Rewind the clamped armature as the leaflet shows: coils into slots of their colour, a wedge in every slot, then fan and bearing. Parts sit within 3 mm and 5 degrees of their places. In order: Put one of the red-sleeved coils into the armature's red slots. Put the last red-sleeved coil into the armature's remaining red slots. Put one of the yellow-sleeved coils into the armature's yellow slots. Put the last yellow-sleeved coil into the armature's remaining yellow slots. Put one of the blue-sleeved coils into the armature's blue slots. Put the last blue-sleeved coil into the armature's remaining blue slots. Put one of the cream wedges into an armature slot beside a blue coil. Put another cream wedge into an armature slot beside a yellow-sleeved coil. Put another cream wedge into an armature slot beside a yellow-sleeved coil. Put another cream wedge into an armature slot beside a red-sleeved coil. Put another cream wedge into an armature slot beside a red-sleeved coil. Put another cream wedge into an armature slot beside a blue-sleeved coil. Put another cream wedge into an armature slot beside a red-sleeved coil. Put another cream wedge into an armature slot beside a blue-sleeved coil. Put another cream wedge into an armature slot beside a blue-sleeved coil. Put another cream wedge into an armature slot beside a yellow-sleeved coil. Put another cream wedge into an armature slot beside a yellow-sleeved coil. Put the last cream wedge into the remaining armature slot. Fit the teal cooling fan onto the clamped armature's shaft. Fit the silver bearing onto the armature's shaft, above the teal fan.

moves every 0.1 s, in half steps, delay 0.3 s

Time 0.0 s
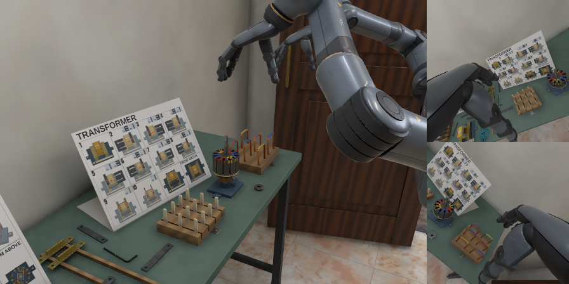C526 R566584566500600499406500534096t517487622i529606624m506607625r482607621e670572584 L522567471501600500594499466096t517513622i529394623m506393625r482393621e559561383

hold
B504500498
B516500494
B531500489
B544499484
B552499480
B556499480
B555499481
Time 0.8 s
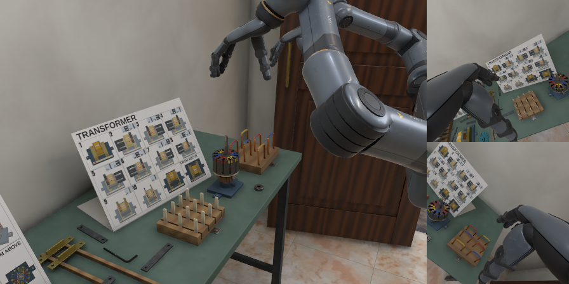C526 R561584571499600500407499536096t517487622i529606624m506607625r482607621e665572586 L515566477500600500593500464096t517513622i529394623m506393625r482393621e552561387

B549499482
B539499485
B527500491
B512500497
hold
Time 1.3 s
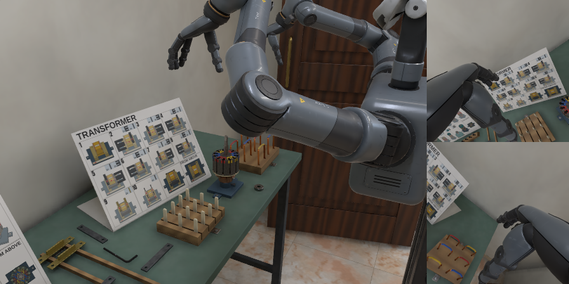C526 R540585591500600499410500543096t517487622i529606623m506607625r482607621e646572597 L487568501501600500590499457096t517513622i529394623m506393625r482393621e516561409

hold
hold
hold
hold
hold
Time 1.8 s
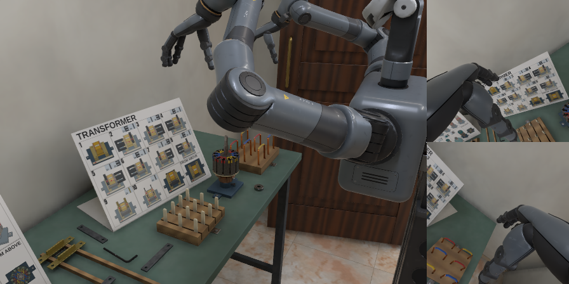C526 R540584592499600499410500544096t517487622i529606623m506607625r482607621e644572599 L486567502500600500590500456096t517513622i529394623m506393625r482393621e513561411

hold
hold
hold
hold
Rm500495500r500499500
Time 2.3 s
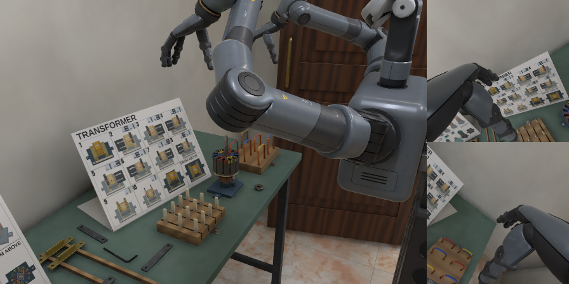C526 R539584593500600499410500544096t517487622i529606623m506607625r482607621e644572599 L485567503501600500590499456096t517513622i529394623m506393625r482393621e513561411

Rm500471496r502482501
Rm500447478r504452490
Ri500499500m500448461r505439462
Rm500470457r503458451
Rm500490473r501484464
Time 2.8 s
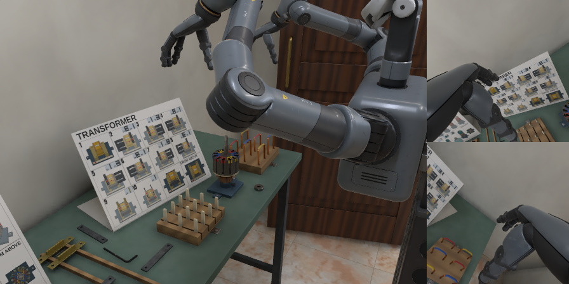C526 R539584593500600499410500544086t517487622i529606623m506574618r484583621e644572598 L485567503501600500590499456096t517513622i529394623m506393625r482393621e513561411

Rm500499490r500498482
Rm500499497r500500492
Rr500500495
R500508500e500510500 L500508500e500510500
R500526500e500526500 L500526500e500526500
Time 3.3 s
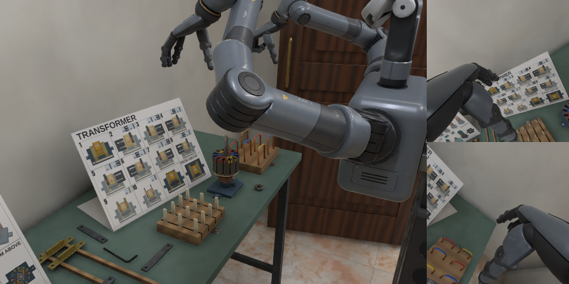C526 R539585593500600499410500544071t517487622i529605624m506544576r487540570e644572598 L485567503501600500590499456096t517513622i529394623m506393625r482393621e513561411

R500540500e500538500 L500540500e500540500
R500544500e502542499 L500544500e500544500
R500542500e500544500 L500542500e500542500
R500532500e496538501 L500532500e501534502
R500516500e498522501 L500516500e501518502
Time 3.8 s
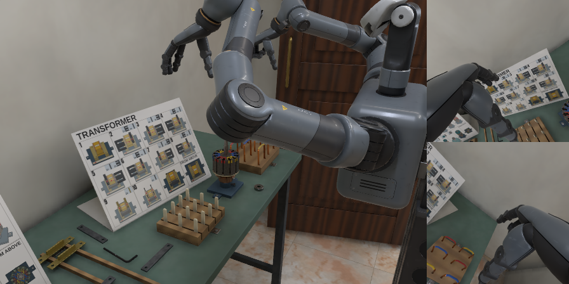C526 R539591593500600499410500544071t517487622i529605624m506543575r487540567e644577598 L485574503501600500590499456096t517513622i529394623m506393625r482393621e513566411

hold
hold
hold
hold
hold
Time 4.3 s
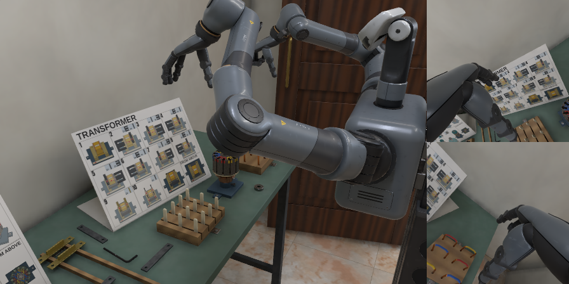C526 R539597593499600499410500544070t517487622i529605624m506543575r487540567e644584598 L485579503501600500590499456096t517513622i529394623m506393625r482393621e513573411

R500502500499498498500
R500504500499494496500
R500510500498486492500e494498502
R498514501496476489500e492498502
R496518499496466487500e484496503
R495520497495458485500e480498504
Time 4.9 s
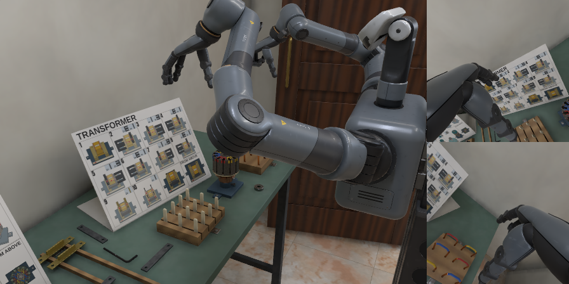C526 R539597593501600499409501542070t517487622i529605624m506543575r487540567e644585599 L485579503501600500590499456096t517513622i529394623m506393625r482393621e513573411

R492520494493450485500e476498505
R491520492494444487500e472494504
R491516490493440490500e471488503
R488512489492436494500e469486501
R486506488492436500500e470482499
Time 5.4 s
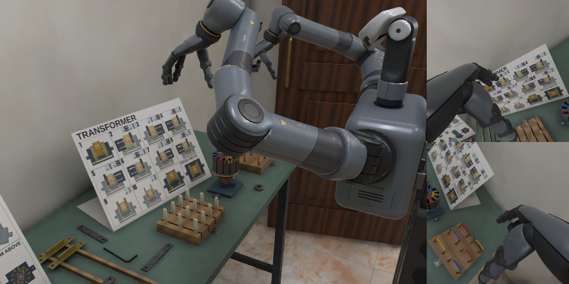C526 R538602592515599497401515507070t517487622i529605624m506543575r487540567e639584600 L485580503501600500590499456096t517513622i529394623m506393625r482393621e513573411

R486502488492436507500e472478496
R484496488491440511500e474478496
R484492490492446513500e473474494
R486490494494454514500e481474491
R488488495497462516500e485478492
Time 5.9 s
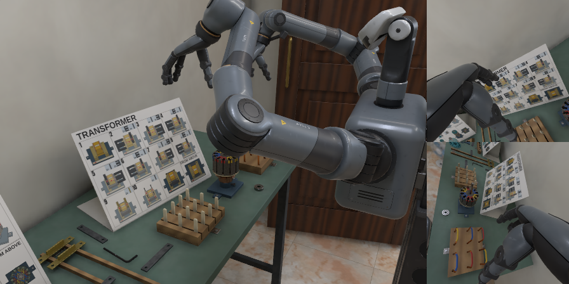C526 R535605589518598501415516449070t517487622i529605624m506543575r487540567e631580600 L485580503501600500590499456096t517513622i529394623m506393625r482393621e513573411

R490488495496468514500e487482493
R492490496497476511500e490486495
R494494500499486509500e495490497
R496496499499494504500
hold
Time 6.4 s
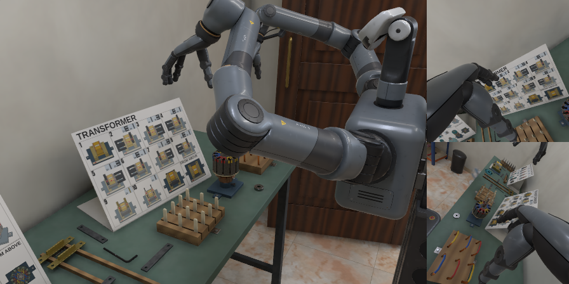C526 R531602587504600501443503418070t517487622i529605624m506543575r487540567e625573598 L485579503501600500590499456096t517513622i529394623m506393625r482393621e513573411

hold
hold
R508514504t500505501i499490501 L497506482500506500500
R513532508499502498500t500510502 L492514461500514500500
R519558515497504497500t500509501i499492501 L486526429500526500500
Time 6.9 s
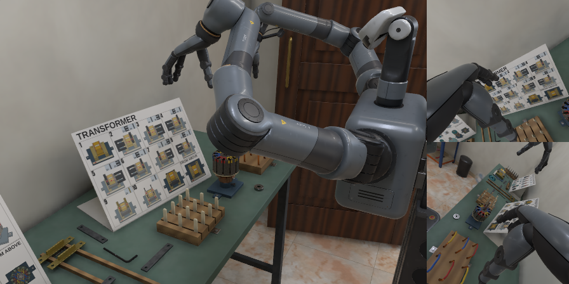C526 R529601587500600500448500415070t517487622i529605624m506543575r487540567e624572598 L485580503501600500590499456096t517513622i529394623m506393625r482393621e513573411

R526578517497504497500t500507500i500495500 L481536405500534500500
R529592518499504496500t500505500 L476542390500540500500
R527594519499504496500t500504501i500495501 L478540389500540500500
R522598518497504499500t500502500i500499500 L481536399500536500500
R519600515497504499500e513512502 L482532415500532500500
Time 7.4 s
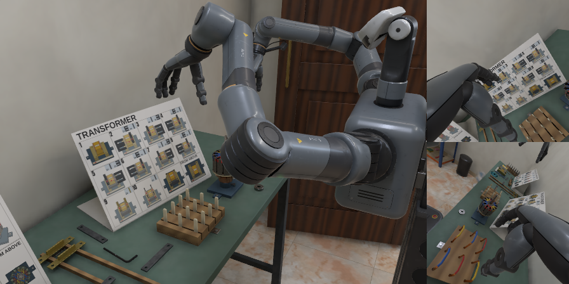C526 R535619591503600498446500416052t517499623i528592625m506543575r487540567e631576599 L480588483500600500575500434096t517513622i529394623m506393625r482393621e523579388

R513592508i500501500 L487522443500522500500
R506576505i500501500 L491514465498512501500
R501554502 L495506483497506499500
R501532502
R500514500
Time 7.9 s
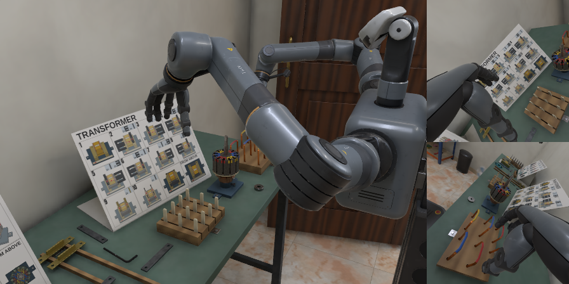C526 R539642594504600497443500418049t517501623i528591625m506543575r487540567e634580600 L476595463500600501557501418096t517513622i529394623m506393625r482393621e539577375

L502500499
hold
hold
R500516500
R500532500
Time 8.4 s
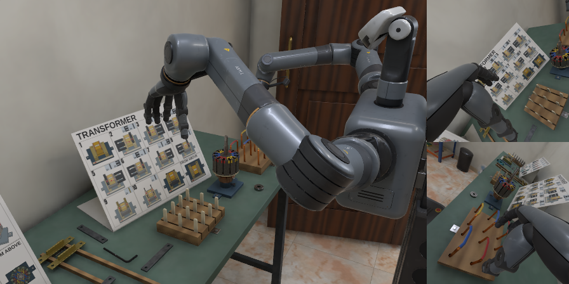C526 R539648594504600497444500417049t517501623i528591625m506543575r487540567e633582600 L476595462500600500556500417096t517513622i529394623m506393625r482393621e540577375

R500544500
R500546500
R502538499502498499500
R502524499
R500510500500500500500
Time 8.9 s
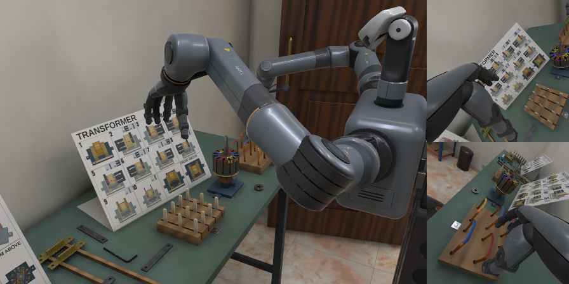C526 R539655594504600497443500418049t517501623i528591625m506543575r487540567e632583601 L476595462500600500556500417096t517513622i529394623m506393625r482393621e540577375

R500502500
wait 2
Rt500506500i500494500
R499498498498502501500t500512500i499489500
Rt500504500i500497500m500500499
Rt500507500i500494500m500500497r500500497
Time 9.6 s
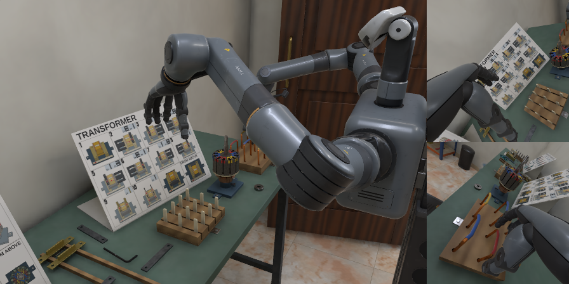C526 R539660594504600497444500417049t517501623i528591625m506543575r487540567e630585601 L476595462500600500556500417096t517513622i529394623m506393625r482393621e540577375

hold
Rt500507500i499493500m500500497r500500497
Rm500500497r500500497
Rm500500497r500500497
R500498500t501507500m500500497r500500497
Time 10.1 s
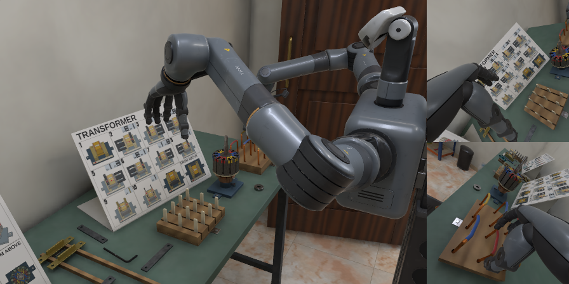C526 R539660593504600496443499418039t517508623i527584625m506544572r487540564e631585601 L476595462500600500556500417096t517513622i529394623m506393625r482393621e540577375

R500488500m500500497r500500497
R500474500
R498452501m500500498r500501499
R496430501e505480494
R497408503e506476492
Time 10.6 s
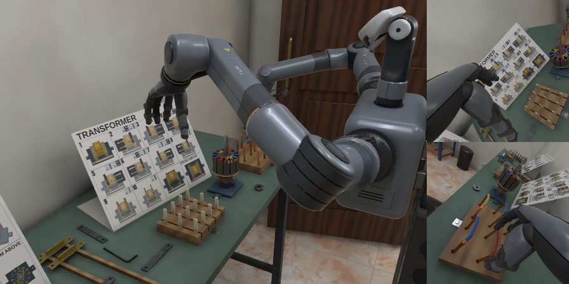C526 R539658594504600496443499418039t516508624i527584625m506544567r487540559e631584601 L476595462500600500556500417096t517513622i529394623m506393625r482393621e540577375

R494392502e504478492
R491386497
R488388489
R481398472
R471408453
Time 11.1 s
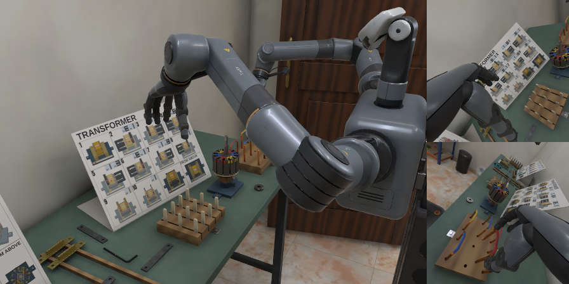C526 R538634594504600496443499418039t516508624i527584625m506544566r487541559e633579600 L476595462500600500556500417096t517513622i529394623m506393625r482393621e540577375

R461428428501500502500
R456454411e465478494
R453478402503500501500t502506500m500501499r500501499e460476492
R452492400
R451500396501500504500
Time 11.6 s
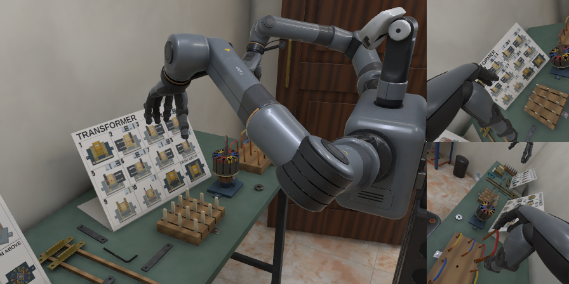C526 R530610581503600497443499418039t516509624i527584625m506544566r487541559e628575599 L476595462500600500556500417096t517513622i529394623m506393625r482393621e540577375

R451502396
R453500395501500504500e443484484
R453502397e441480479
R455520403e441488479
R458542412501500504500e443498480
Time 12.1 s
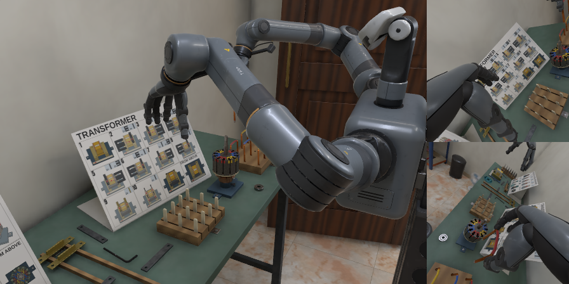C526 R517609553502600499443500418039t517508624i527584625m506545565r487542558e615570596 L476595462500600500556500417096t517513622i529394623m506393625r482393621e540577375

R472564444e461508489
R488572474e481516500
R498558494e493516504
R502536499e499510504
R501516502
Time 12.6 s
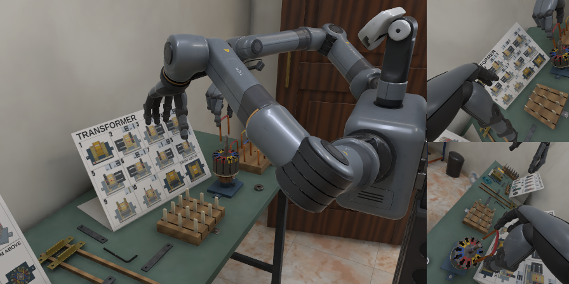C526 R507619531501600500443501417039t517508624i527584625m506545565r487542558e599568591 L476595462500600500556500417096t517513622i529394623m506393625r482393621e540577375

R500506500
hold
hold
R500500500499500503500
R502504499499500504500
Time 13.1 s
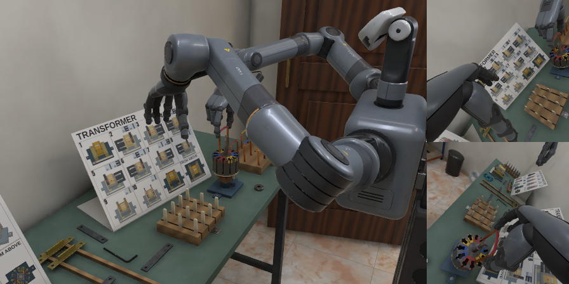C526 R507626531501600500443500418039t517508624i527584625m506545565r487542558e598570592 L476595462500600500556500417096t517513622i529394623m506393625r482393621e540577375

R503506501
R501508502
R500510500
R500512500
R500510500
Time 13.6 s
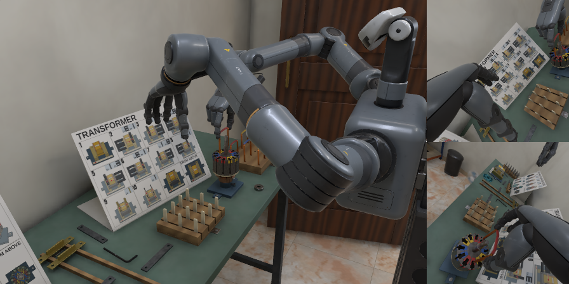C526 R507627531499600500443499418039t517508624i527584625m506545565r487542558e599571592 L476595462500600500556500417096t517513622i529394623m506393625r482393621e540577375

R500510500
hold
L500500500
hold
hold
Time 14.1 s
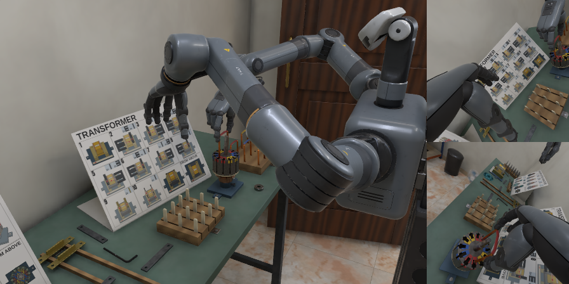C526 R507630531499600500443499418039t517508624i527584625m506545565r487542558e598572593 L476595462500600500556500417096t517513622i529394623m506393625r482393621e540577375

R502506499
R502516499
R500524500
R498528501
R500530500
R500530500e496504501
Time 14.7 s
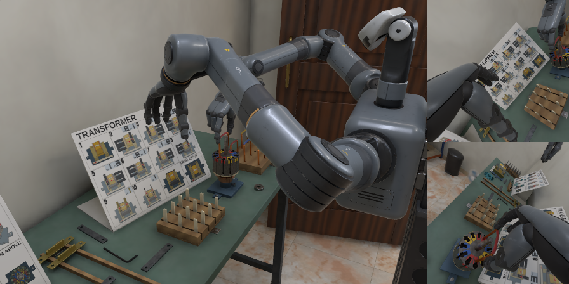C526 R507632531499600500443499418039t517508624i527584625m506545565r487542558e598572593 L476595462500600500556500417096t517513622i529394623m506393625r482393621e540577375

R500528500e496502499
R502524499
R502520499
R500516500
R500510500
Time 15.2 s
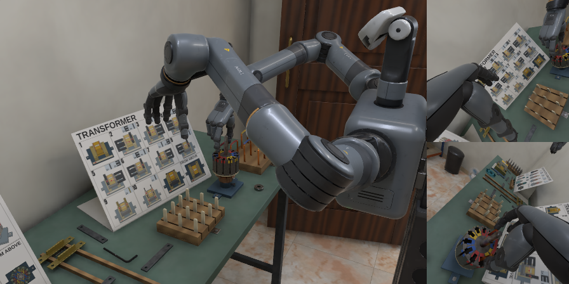C526 R507640531499600500443499418039t517508624i527584625m506545565r487542558e597574593 L476595462500600500556500417096t517513622i529394623m506393625r482393621e540577375

R500506500
hold
hold
hold
Rt500503500i500497500
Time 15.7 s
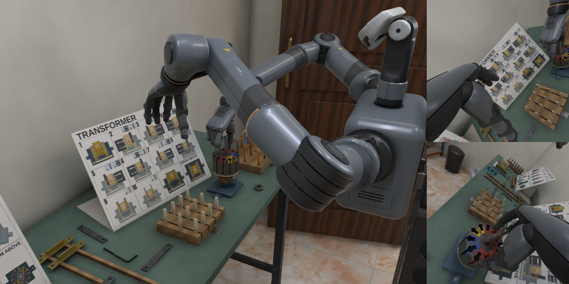C526 R507644531499600500443499418039t517508624i527584625m506545565r487542558e596576593 L476595462500600500556500417096t517513622i529394623m506393625r482393621e540577375

R500498500t499500500i500499500
Rt500499500i500501500
Rt500498500i500502500
Rt500498500i500502500
R502496499t500497500i500503500
R502478499t500495500i500505500m500499504r500499504
R500456500m500499507r500499505
R500432500m500499507r500499505
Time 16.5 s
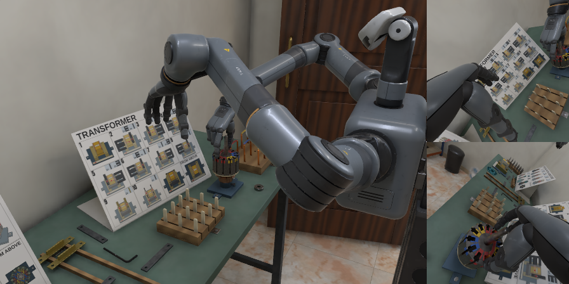C526 R507644531499600500443499418043t517506624i527586625m506545565r487542558e596576593 L476595462500600500556500417096t517513622i529394623m506393625r482393621e540577375

R500414500m500500505r500499505e510472493
R500428500e508476493
R500454500m500501502e505486494
R500480500r500500501
Rm500500501
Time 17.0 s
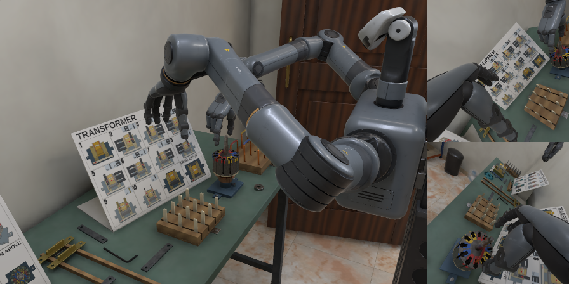C526 R507630531498600500443499418049t517501624i528591625m506543573r487541564e598572593 L476595462500600500556500417096t517513622i529394623m506393625r482393621e540577375

hold
hold
hold
R500494500e500494500 L500494500e504490499
R500484500e500482500 L500482500e504478499
R500470500e500470500 L502470499e502468499
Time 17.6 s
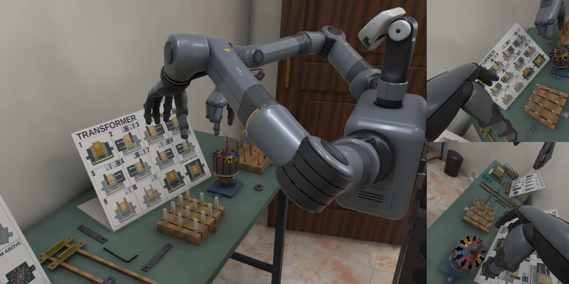C526 R507623531499600500443499418050t517501624i528591625m506544575r487540566e599570592 L476595462500600500556500417096t517513622i529394623m506393625r482393621e540578375

R502460499e500464500 L502462499e500464500
R500452500e500460500 L500452500e496462501
R500452500e500458500 L500452500e496462501
R500456500e500458500 L500456500e500460500
R500458500e500460500 L500458500e500460500
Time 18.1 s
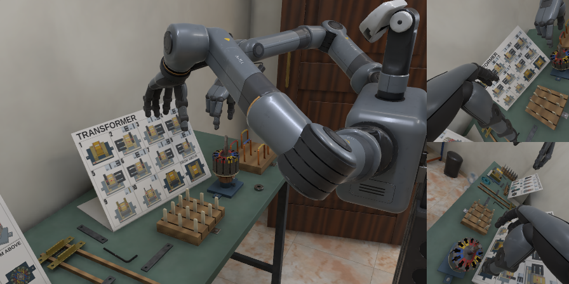C526 R507617531499600500443499418050t517501624i528591625m506544575r487540566e599564592 L476589462500600500556500417096t517513622i529394623m506393625r482393621e540571375

R500462500e500462500 L500460500e502460499
R502462499e500462500 L500462500e500462500
R502464499e501462502 L500462500e502462499
R500462500e501460502 L500462500e502460499
R500460500e500458500 L500460500e502460499
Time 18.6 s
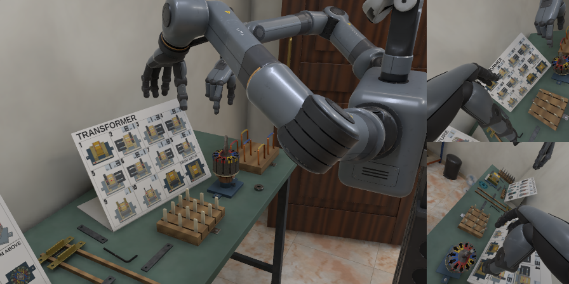C526 R507605531499600500443499418050t517501624i528591625m506544575r487540566e599553592 L476577462500600500556500417096t517513622i529394623m506393625r482393621e540560375

R500458500e500458500 L500460500e500460500
R501458502e500460500 L500458500e500460500
R501462502e500462500 L500462500e502460499
R500464500e500462500 L501462502e502462499
R500464500e500462500 L501462502e502464499
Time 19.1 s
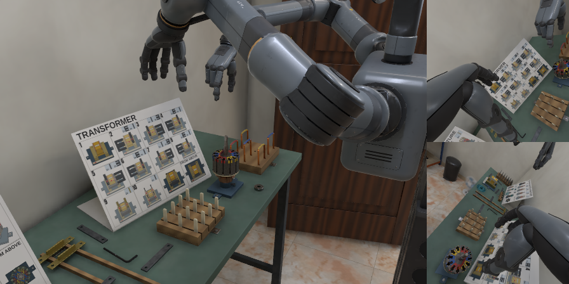C526 R507594531499600500443499418050t517501624i528591625m506544575r487540566e599542592 L476566462500600500556500417096t517513622i529394623m506393625r482393621e540549375

R500462500e500464500 L500462500e500464500
R500466500e501464502 L500468500e503464497
R502478499e499468503 L502480499e505466496
Re500482500 L502490499
L500498500
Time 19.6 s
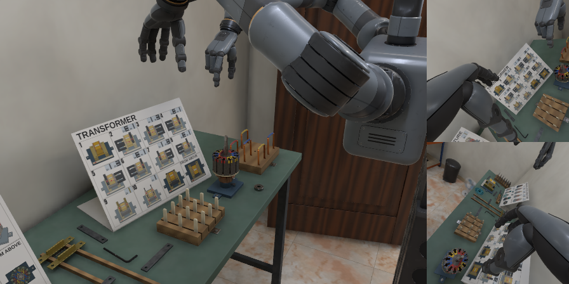C526 R507584531499600500443499418050t517501624i528591625m506544575r487540566e599531592 L476555462500600500556500417096t517513622i529394623m506393625r482393621e540539375

hold
hold
hold
R500498500
R496498501499500503500
